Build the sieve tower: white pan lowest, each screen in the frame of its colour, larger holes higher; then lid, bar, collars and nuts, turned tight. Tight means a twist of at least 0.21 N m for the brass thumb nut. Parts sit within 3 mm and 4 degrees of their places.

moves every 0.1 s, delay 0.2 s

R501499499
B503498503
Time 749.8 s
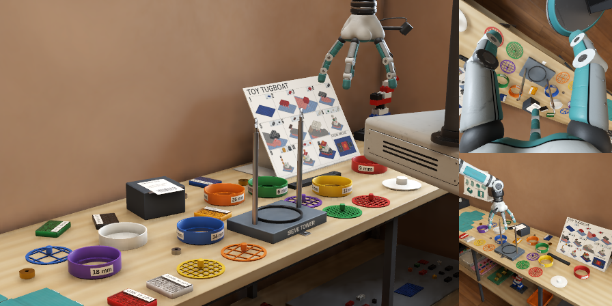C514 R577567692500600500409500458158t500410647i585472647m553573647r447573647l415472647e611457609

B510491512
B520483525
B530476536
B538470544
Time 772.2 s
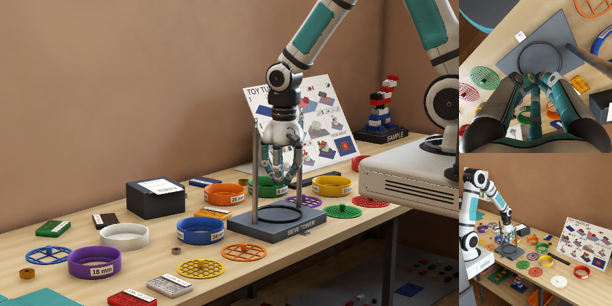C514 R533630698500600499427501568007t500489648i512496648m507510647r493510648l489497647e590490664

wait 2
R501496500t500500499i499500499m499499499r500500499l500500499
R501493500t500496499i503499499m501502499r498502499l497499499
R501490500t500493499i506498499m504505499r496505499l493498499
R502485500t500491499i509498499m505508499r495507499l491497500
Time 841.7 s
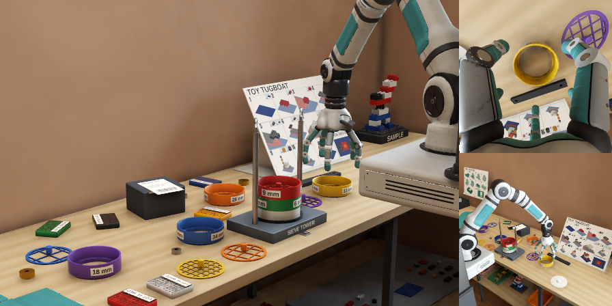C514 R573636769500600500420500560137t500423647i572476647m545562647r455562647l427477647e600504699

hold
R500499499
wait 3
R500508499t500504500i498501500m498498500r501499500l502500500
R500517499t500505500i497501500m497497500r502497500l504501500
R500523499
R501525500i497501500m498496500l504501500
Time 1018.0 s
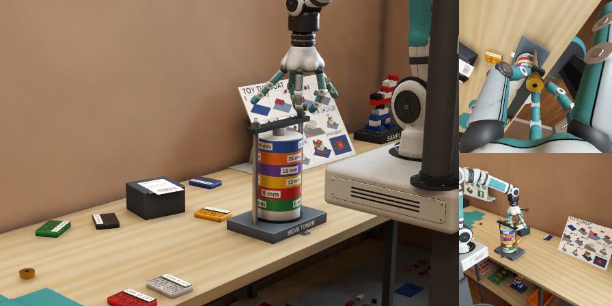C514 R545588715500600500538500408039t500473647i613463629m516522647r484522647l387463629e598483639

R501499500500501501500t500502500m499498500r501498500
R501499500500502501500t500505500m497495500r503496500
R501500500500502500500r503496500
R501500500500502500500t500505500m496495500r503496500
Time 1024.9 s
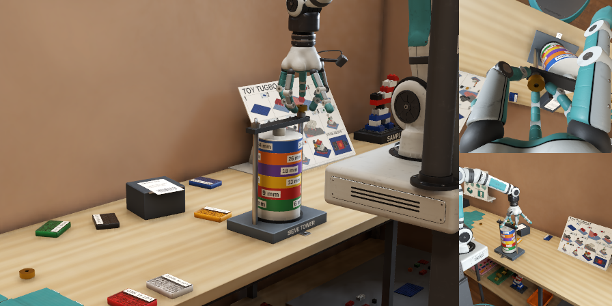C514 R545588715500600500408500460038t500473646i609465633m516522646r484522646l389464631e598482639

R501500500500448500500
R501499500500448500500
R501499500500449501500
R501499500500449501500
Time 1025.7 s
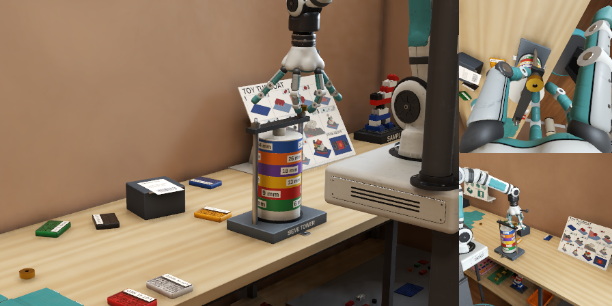C514 R545588715500600500536500407038t500473646i609465633m516522646r484522646l389464631e597483639

hold
Rt500502500m499497500r502497500l498499498
R501499500500501500500t500504500m498496500r503496500
R501499500500502500500
R501499500500502500500t500504500m497496500r503496500
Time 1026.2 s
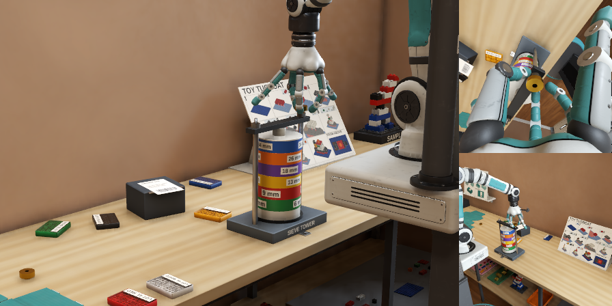C514 R545588715500600500539500408037t500474646i609465633m516522646r484522646l389464631e598483639

R501500500500503500500t500504500m497496500r503496500
R501500500500506500500t500504500r500500499
R501500500500517500500t500501500m499500500r501498499
R501500500500529500500t500509495i502499498m494493495r506491495l501500501
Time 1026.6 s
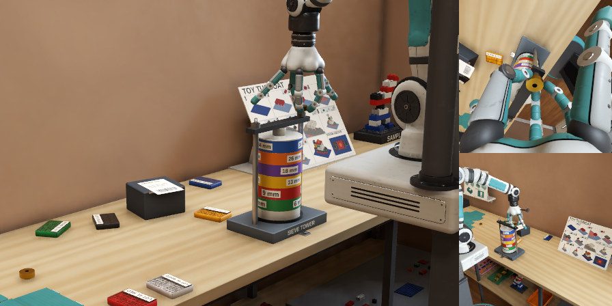C514 R545588715500600500534500406027t500478647i609465633m513517647r487518647l387463629e598483639

R501500500500540500500t500518489i499500501m489486490r511484490l504501504
R501500500500547500500t500524485i496501503m486482487r514480487l507502506
R501499500500550500500t500523485i495502504m486482487r514479486l507503506
R501499500500552500500i494502504r514480486l506502505
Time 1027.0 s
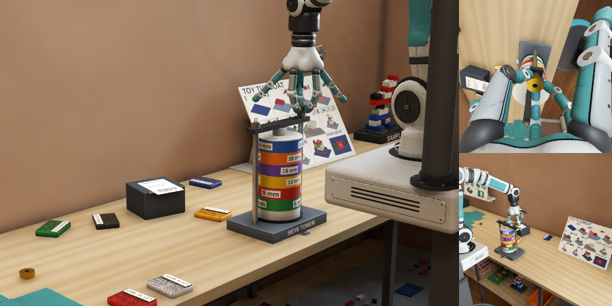C514 R545588715500600500485500401025t500480646i608465634m512516646r488518646l390464631e598483639

R501499501500552500500i494502504l506502505
R501499501500551500500i494502504l506502504
R501499501500551500500i493502504m485483486
R501499501500552499500i493502504l503501502
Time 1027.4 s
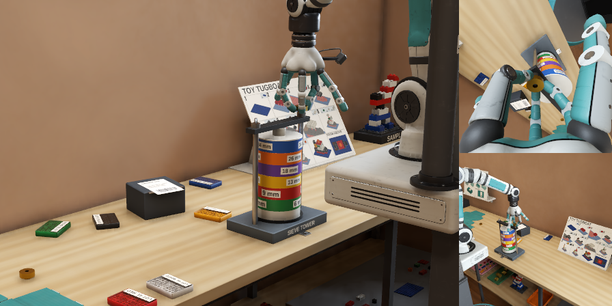C514 R545588714500600499419499441024t500481645i601467639m513516646r488518646l397466638e598483639

R501499501500552499500i494502504l505502503
R501499501500551500500i494502503l505502503
R502499501500551500500
R502499502500552500500i498500501m484483487r513480487l503501502
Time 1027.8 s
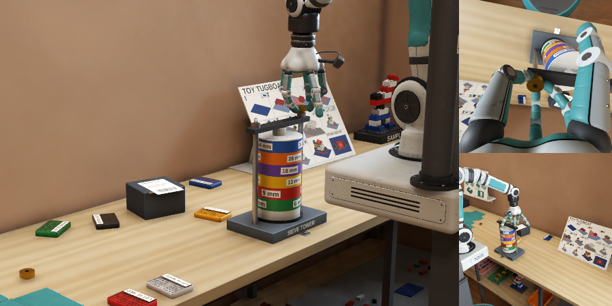C514 R545588714500600500401500516024t500481645i594470643m513516646r489517646l403469641e598483639

R502499502500552500500i498500500l503501501
R502499501500552500500
R502499501500551500500
R502499501500551500500m483484486l503501501
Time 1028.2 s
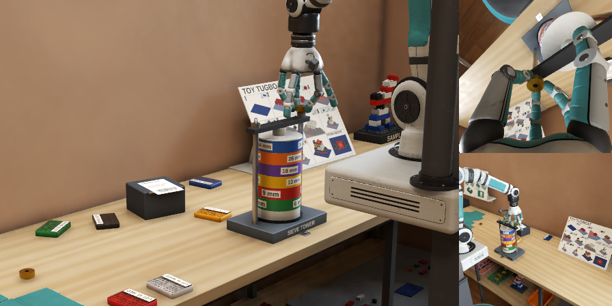C514 R545588714500600500443500582024t500481645i589471645m513515646r489517646l408470644e598482639

R503499501499552500500
R503499501499552500500
R503499501500551499500
R503499501500551499500
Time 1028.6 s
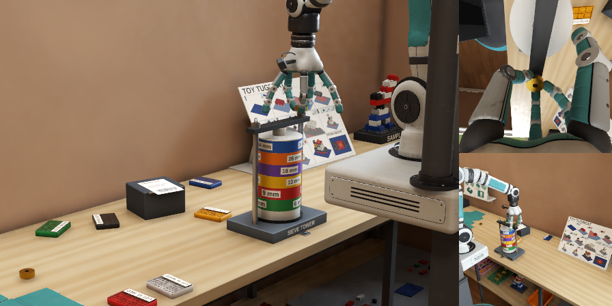C514 R545588714499600500519501598024t500480645i588471645m513515646r489517646l410471645e597483639

R503499500500552500500
R503499500500552500500
R503499500500551500500
R503499500500551500500
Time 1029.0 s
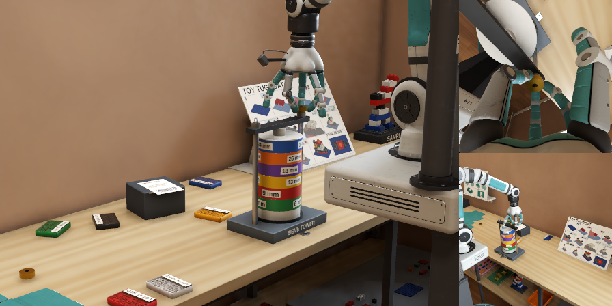C514 R545588715500600500583500556024t500480646i588471645m512515646r488516646l411471645e597483639

R503499499500552500500
R502499499500552500500
R502499499500551500500
R502499499500548500500
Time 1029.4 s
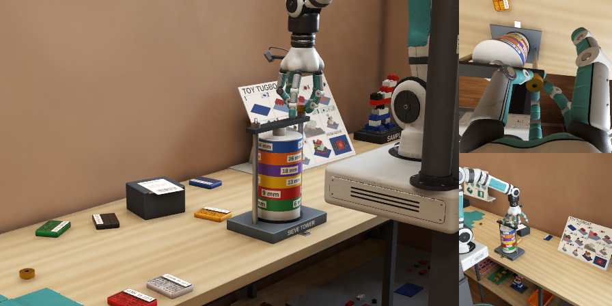C514 R545588715500600500598500480024t500480645i588471645m511516645r487516646l411471645e597483639

R502499500500530500500
R501499500500510500500
Rm486484488
hold
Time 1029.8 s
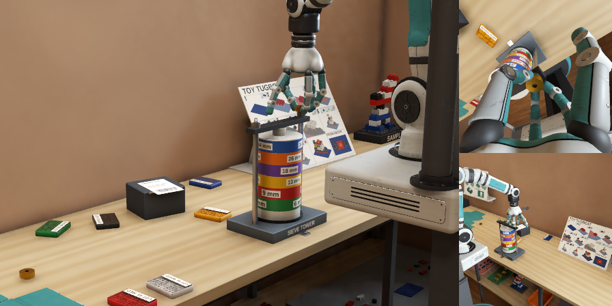C514 R545588715500600500572500431024t500480645i588471645m511516645r487516646l411471645e597483639

Rt500518489m489488491r512486490
R501499499500499500500t500506497m496496497r504495497
Rt500499500m500501500r499500500
R501499500500497500500
R501499500500493500500m500501500r500501500
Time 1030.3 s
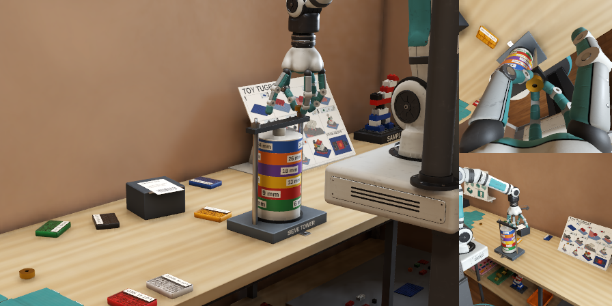C514 R545588715500600500573500431026t500479646i588471645m512517646r486517647l411471645e597483639

R501499500500483500500t500500499r500501500
R501499500500472500500t500497500i503499499m502502500r499503500l497499499
R501500500500460501500t500496500m503503500r498504500
R501500500500452501500r498504499
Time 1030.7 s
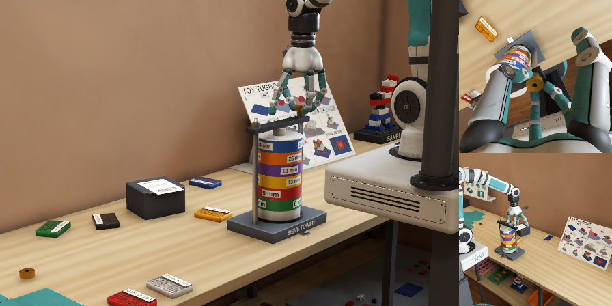C514 R545588715500600500588500452029t500477646i589471645m512518646r485519647l410471645e597483639

R501499500500449500500i509497495m502502500l492497495
R501499500500449500500i513496492r500501499l487496492
R501500500500449500500i513496492m501501500r501500500l486495490
R501500500500448501500t500499501i511497492l487496490
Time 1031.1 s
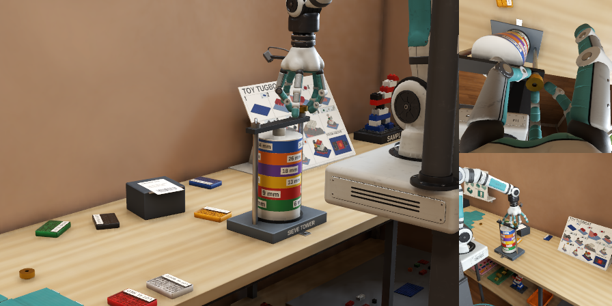C514 R545588715500600500599500517036t500474646i595469642m515521646r483522646l405469642e597483639

R501499500500448501500i509497493l491497493
R501499500500449500500i507498494
R501499500500449500500i505498496l497499498
R501499500500448500500
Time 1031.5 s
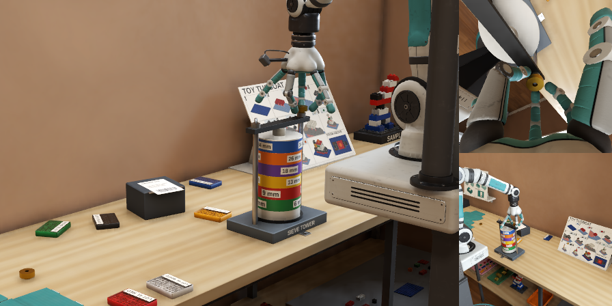C514 R545588715500600500549500587037t500473647i610464632m515521646r484522646l388464630e597483639

R501500500500448500500
R501500500500449500500
R501499500500449501500l498499498
R501499500500449501500
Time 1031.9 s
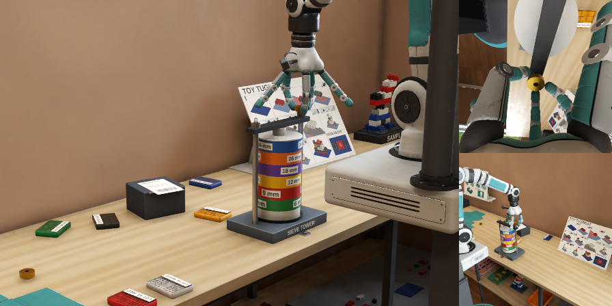C514 R545588715500600500472500596037t500473647i613463629m515521646r484522646l389464631e597483639

R501500500500449500500
R501500500500448500500
R501499500500448500500
R501499500500449500500
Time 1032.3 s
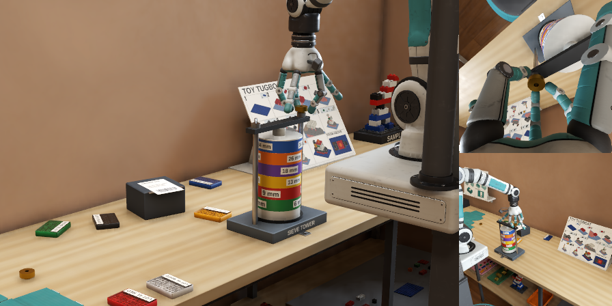C514 R545588715500600500412500547037t500473647i613463629m515521646r484522646l387463629e597483639

R501499500500449500500l501500500
R501499500500448500500
R501500500500448501500
R501500500500449501500
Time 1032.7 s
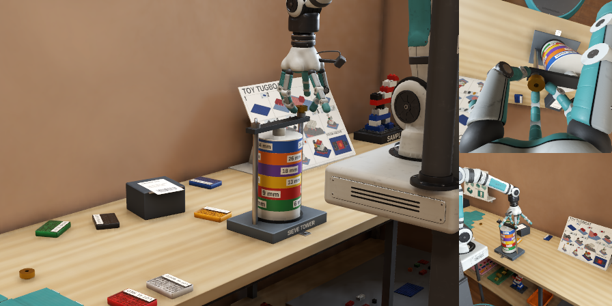C514 R545588715500600499405500470037t500473647i613463629m515521646r484522646l388463630e597483639

R501499500501449500500l499500500
R501499500501448500500l500500501
R501500499500448500500l500500501
R501500500500449500500
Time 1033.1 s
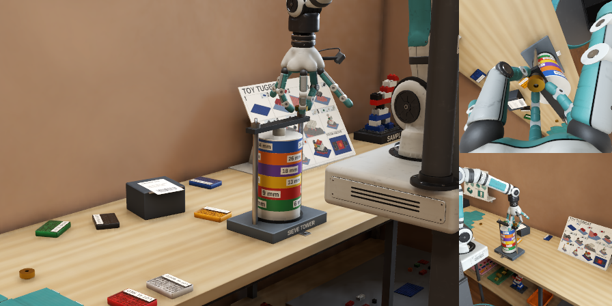C514 R545588715500600500455500411037t500473647i613463629m515521646r484522646l386463628e597483639

R501499500500449500500
R501499500500452500500l499500499
R501499500500471501500
R501499500500490501500
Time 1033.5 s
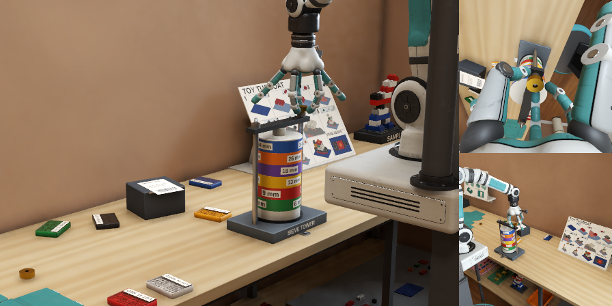C514 R545588715500600500530500405037t500473647i613463629m515521646r484522646l389464631e597483639

hold
hold
R501500500500501500500t500502500
R501500500500502500500t500506500m498497501r503497501
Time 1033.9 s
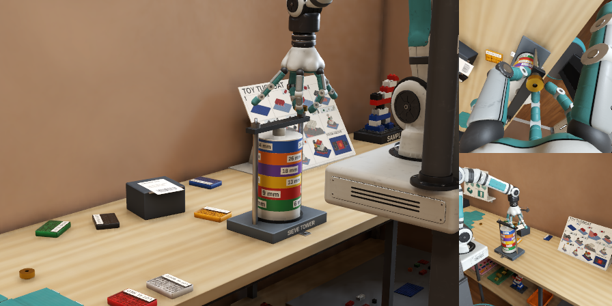C514 R545588715500600500539500408037t500473647i613463629m515521646r484522646l389464631e598483639

hold
R501499500500502500500t500506500m497496500r503496500
R501499500500503500500t500506500m497495500r504495500
R501499500500506500500t500501499m497495499r501498499
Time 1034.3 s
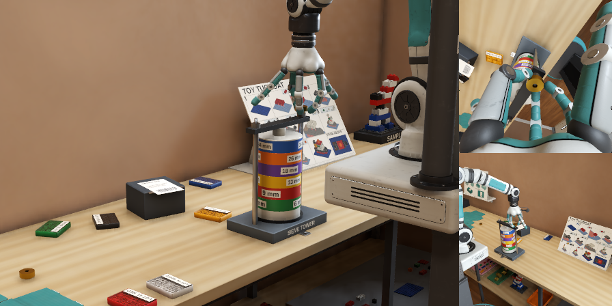C514 R545588715500600500537500407031t500478647i613463629m514519647r486520647l389464631e598483639

R501500500500517500500t500502499m499499500r501497499
R501500500500529500500t500512493i499501501m494493495r506490494l500500499
R501500500500540500500t500522488i496502504m489487490r511482489l503501502
R501499500500547500500t500528482i493502506m485482485r514477484l505502505
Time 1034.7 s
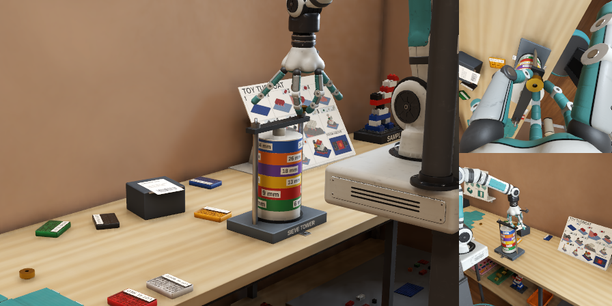C514 R545588715500600500511500401027t500480647i612463630m513516647r487520648l389464631e598483639

R501499500500551500500t500526483i494502505m486483486l505502504
R501499500500552500500i494502505l504501503
R500499500500551500500i494502505l504501503
R500499501500551500500t500525484i494502505m485483487l506502504
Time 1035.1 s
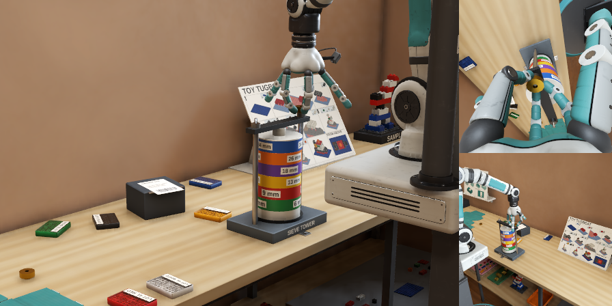C514 R545588714500600500440500420024t500482646i605466636m512516646r488519647l396466637e598483639

R501499501500552500500
R501499501500552500500
R501499501500551500500r512477485l503501502
R501499501500551500500m484483486l503501502
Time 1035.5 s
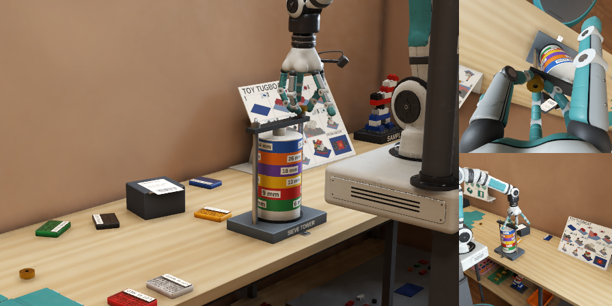C514 R545589714500600500401500487024t500482646i600467640m513515646r489519647l402468641e598483639

R501499502500552500500
R501499502500552500500
R502499502500552500500
R502499502500551500500
